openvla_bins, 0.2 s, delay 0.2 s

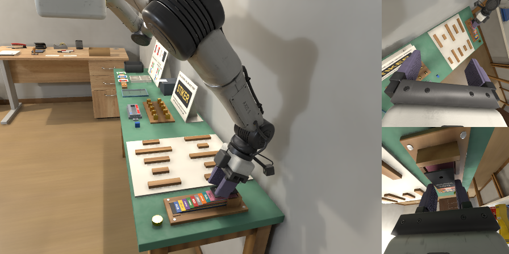R 74 154 671, -46 85 26, 30 42 -86, 39. L -35 -362 987, 41 90 -13, -43 6 -90, 94. Base. Camera 465, 6 -90 -42

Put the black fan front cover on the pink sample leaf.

129 127 128 126 124 137 79 128 128 128 128 128 128 255 128 128 128
